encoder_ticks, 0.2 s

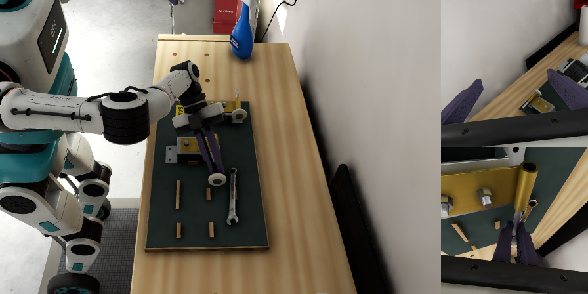R joints 97 17 -113 92 -114 103 -6, 539 -224 947, 31 -65 -70, 91 -1 42, 10. L joints 56 48 -11 134 -109 82 17, 477 154 1256, 76 -55 -34, -62 -77 -15, 128. Torso joints 379. Base. Camera 466 -831 1747, 8 65 -76, 100 -6 5
3154,2247,758,3091,748,3220,1978,10,2685,2593,1927,3575,803,2985,2244,128,379,0,0,2048

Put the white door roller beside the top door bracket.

3161,2206,749,3065,771,3216,1989,0,2685,2593,1928,3575,804,2985,2244,128,379,0,0,2048
